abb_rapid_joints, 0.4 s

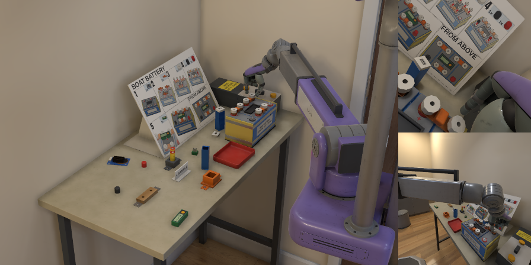R joints 56 89 222 30 -67 -58, 553 -580 139, 0 -1 -100, 100 -8 0, 12, tips 15 26 121, 16 70 123, 6 36 86, -8 32 78, -18 32 70. Torso joints 697. Base. Camera -219 1504 1245, 37 -78 -50, -90 -44 0
MoveAbsJ [56.1,89.5,222.1,30.3,-67.0,-58.0], vmax, fine, tool0;
g_MoveTo 11.7;
Set_thumb [15.3,26.2,121.4];
Set_index [15.5,69.6,123.1];
Set_middle [5.9,36.1,86.4];
Set_ring [-8.3,31.5,77.7];
Set_little [-18.2,32.4,69.7];
Set_torso [696.8];
Set_base [0.0,0.0,0.0];

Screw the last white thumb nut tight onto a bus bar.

MoveAbsJ [57.1,89.3,312.5,36.7,-94.9,-97.6], vmax, fine, tool0;
g_MoveTo 4.5;
Set_thumb [15.3,30.4,121.8];
Set_index [15.5,63.0,122.1];
Set_middle [6.0,36.6,86.8];
Set_ring [-8.4,31.2,76.7];
Set_little [-18.1,32.3,70.6];
